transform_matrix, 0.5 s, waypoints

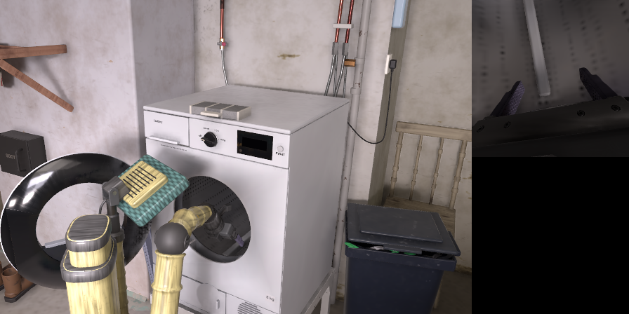R 334 473 630, 48 39 -79, 75 -64 14, 97. Camera 122 -965 1499, 15 93 -33, 99 -15 2
matrix: 0.454 0.752 0.478 0.334 0.661 -0.644 0.386 0.473 0.598 0.140 -0.789 0.630; gripper: 0.097

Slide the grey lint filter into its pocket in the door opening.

matrix: 0.273 0.883 0.382 0.239 0.770 -0.439 0.463 0.337 0.576 0.168 -0.800 0.646
